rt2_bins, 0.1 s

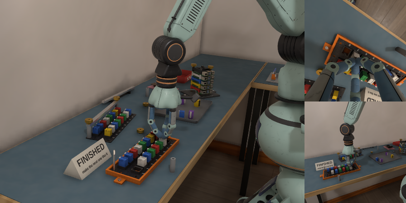R 303 306 56, 0 1 -100, -1 100 1, 0, tips 0 -8 148, 7 4 147, -7 4 147. Base. Camera -42 1104 465, 41 -85 -34, -89 -45 5

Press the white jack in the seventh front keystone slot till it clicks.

0 128 128 126 128 128 128 255 128 131 127 125 126 127 131 127 126 128 128 128
